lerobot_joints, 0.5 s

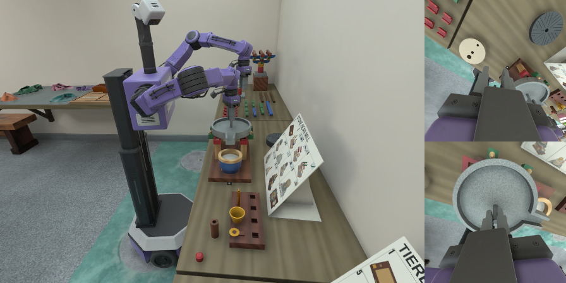R joints 121 37 67 110 -40 -94 73, 460 -104 995, 1 0 -100, 38 -93 0, 12. L joints 140 23 43 84 -14 -94 87, 556 157 1082, 0 0 -100, 37 -93 0, 30. Torso joints 725. Base. Camera 358 -1159 1434, 0 88 -47, 100 -2 -4
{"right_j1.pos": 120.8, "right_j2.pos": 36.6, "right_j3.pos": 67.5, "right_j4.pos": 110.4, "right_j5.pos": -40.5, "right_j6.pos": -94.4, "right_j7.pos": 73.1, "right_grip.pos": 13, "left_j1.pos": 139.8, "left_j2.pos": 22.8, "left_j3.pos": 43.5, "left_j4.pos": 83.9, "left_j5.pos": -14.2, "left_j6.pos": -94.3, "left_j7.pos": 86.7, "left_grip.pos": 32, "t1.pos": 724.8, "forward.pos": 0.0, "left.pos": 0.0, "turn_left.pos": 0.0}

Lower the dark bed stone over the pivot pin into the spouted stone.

{"right_j1.pos": 121.0, "right_j2.pos": 36.6, "right_j3.pos": 67.5, "right_j4.pos": 110.5, "right_j5.pos": -40.3, "right_j6.pos": -94.5, "right_j7.pos": 73.1, "right_grip.pos": 31, "left_j1.pos": 139.7, "left_j2.pos": 22.8, "left_j3.pos": 43.5, "left_j4.pos": 83.9, "left_j5.pos": -14.3, "left_j6.pos": -94.2, "left_j7.pos": 86.7, "left_grip.pos": 32, "t1.pos": 725.0, "forward.pos": -0.2, "left.pos": 0.0, "turn_left.pos": 0.0}
